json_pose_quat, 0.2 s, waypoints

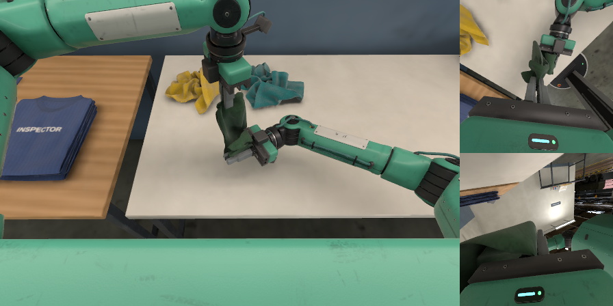R 441 0 141, -47 88 0, -88 -47 1, 7. L 501 6 297, 0 0 -100, -88 -48 0, 5. Base. Head 0 57. Camera 126 -1 663, 54 0 -84, 0 -100 0
{"right": {"position": [0.441, 0.000, 0.141], "rotation": [0.363, -0.603, 0.365, 0.609], "gripper": 0.007}, "left": {"position": [0.501, 0.006, 0.297], "rotation": [0.002, -0.859, 0.512, -0.002], "gripper": 0.005}, "base": [0.000, 0.000, 0.000], "head": [-0.002, 1.000]}

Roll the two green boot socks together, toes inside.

{"right": {"rotation": [0.363, -0.603, 0.366, 0.608], "gripper": 0.000}, "left": {"position": [0.483, -0.005, 0.310], "rotation": [0.001, -0.859, 0.513, -0.001], "gripper": 0.002}}
